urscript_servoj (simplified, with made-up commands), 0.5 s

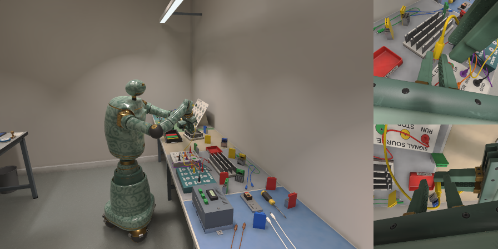R joints 91 39 -56 93 132 -120 50, 559 -166 240, 11 37 -92, -70 69 19, 27. L joints 79 9 -70 102 47 -72 -118, 568 -136 209, 65 -62 -45, -71 -70 -6, 11. Torso joints 253. Base. Camera 597 -1725 730, -4 96 -28, 100 4 -1
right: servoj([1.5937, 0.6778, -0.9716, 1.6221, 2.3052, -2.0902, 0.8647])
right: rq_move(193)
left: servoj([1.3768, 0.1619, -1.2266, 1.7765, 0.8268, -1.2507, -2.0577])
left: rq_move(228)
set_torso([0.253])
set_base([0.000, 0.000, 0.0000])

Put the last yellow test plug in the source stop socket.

right: servoj([1.5996, 0.6113, -0.9769, 1.5471, 2.2670, -2.0800, 0.8411])
right: rq_move(255)
left: servoj([1.3767, 0.1623, -1.2265, 1.7767, 0.8265, -1.2497, -2.0580])
left: rq_move(254)
